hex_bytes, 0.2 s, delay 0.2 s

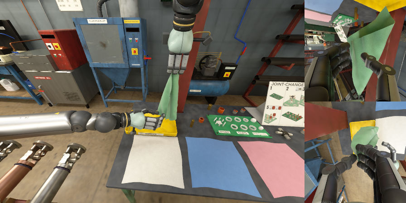R 92 149 414, 1 96 29, -7 29 -95, 0, tips 0 -5 142, 23 10 147, 0 11 146, -23 10 147. L 29 356 349, 87 28 41, -42 0 91, 24, tips 0 22 145, 23 -20 146, 0 -20 146, -23 -20 147. Base. Head 6 37. Camera 558, 0 61 79, 100 0 0

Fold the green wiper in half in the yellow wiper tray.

800800800800800800FFF800800800800800800800800800800800800800800800800800800CEB800800800800800800800800800800800800800800800800800
